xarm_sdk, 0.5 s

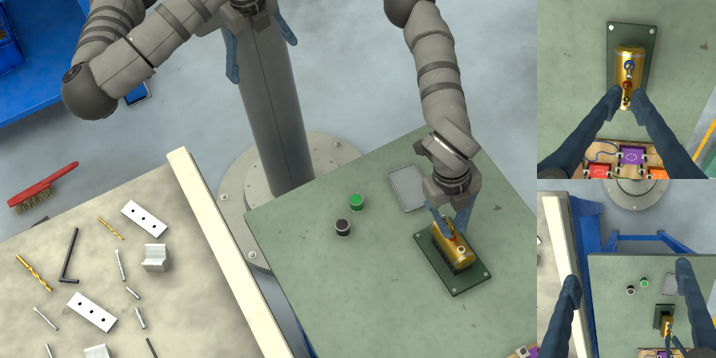R 327 -94 353, 0 0 -100, -12 99 0, 124. L 739 68 132, 10 -2 -99, 14 99 -1, 13. Camera 1352 -406 1575, -53 13 -84, 47 87 -16
right.set_servo_cartesian([326.8, -94.1, 353.1, 179.9, -0.1, -173.1])
right.set_gripper_position(850)
left.set_servo_cartesian([739.5, 68.4, 132.1, -179.4, 5.9, 172.0])
left.set_gripper_position(86)

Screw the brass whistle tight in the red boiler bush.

right.set_servo_cartesian([326.8, -94.0, 353.1, 179.9, -0.1, -173.1])
left.set_servo_cartesian([739.6, 68.9, 132.3, -179.4, 5.9, 172.3])
left.set_gripper_position(51)
